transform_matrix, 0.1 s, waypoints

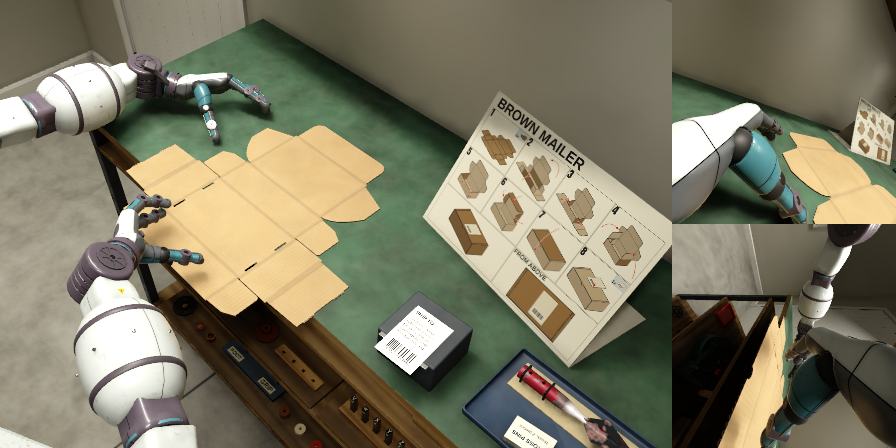R 617 8 897, 84 -6 -54, 12 99 9, 119, tips 21 -14 152, 30 130 154, 5 130 155. L 940 233 872, -1 -90 -44, -99 8 -14, 119, tips 21 14 152, 30 -130 154, 6 -130 155. Base. Camera 243 -848 1866, 46 50 -73, 73 -69 -1
right matrix: -0.530 0.123 0.839 0.617 0.141 0.988 -0.056 0.008 -0.836 0.089 -0.541 0.897; gripper: 0.119; thumb: 0.021 -0.014 0.152; index: 0.030 0.130 0.154; middle: 0.005 0.130 0.155
left matrix: -0.166 -0.986 -0.013 0.940 -0.431 0.085 -0.898 0.233 0.887 -0.143 -0.439 0.872; gripper: 0.119; thumb: 0.021 0.014 0.152; index: 0.030 -0.130 0.154; middle: 0.006 -0.130 0.155
base: 0.000 0.000 0.000

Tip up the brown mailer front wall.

right matrix: -0.493 0.030 0.870 0.612 0.071 0.997 0.005 0.042 -0.867 0.064 -0.494 0.872
left matrix: -0.155 -0.988 -0.009 0.940 -0.443 0.078 -0.893 0.233 0.883 -0.135 -0.450 0.872; thumb: 0.022 0.014 0.152
